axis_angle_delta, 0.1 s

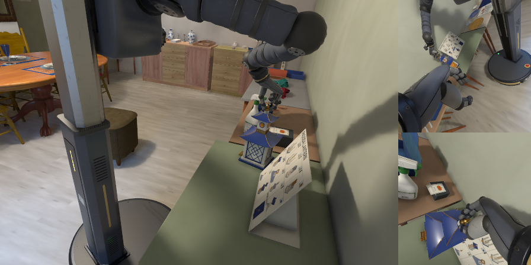R 496 -326 262, 0 0 -100, 84 -55 0, 9, tips 13 34 123, 24 57 124, 5 60 125, -10 43 56, -22 41 51. L 396 295 401, 2 -1 -100, 27 96 -1, 36, tips 15 -21 124, 24 -72 125, 6 -72 125, -10 -40 66, -22 -39 59. Base. Camera -371 -740 607, 66 59 -47, 69 -72 6

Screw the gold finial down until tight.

right position: 0.0 0.0 -0.2; rotation: 0.00 0.00 -1.00 3.5; gripper: 0.0; thumb: 0.7 2.3 -1.0; index: -0.2 -1.1 -0.5; middle: 0.0 -1.4 -0.6; ring: 0.0 0.0 0.0; little: 0.1 -0.1 0.1
left position: 0.0 0.0 0.0; thumb: 0.0 0.0 0.0; index: 0.0 0.0 0.0; middle: 0.0 0.0 0.0; ring: 0.0 0.0 0.0; little: 0.0 0.0 0.0
base: 0.0 0.0 0.0
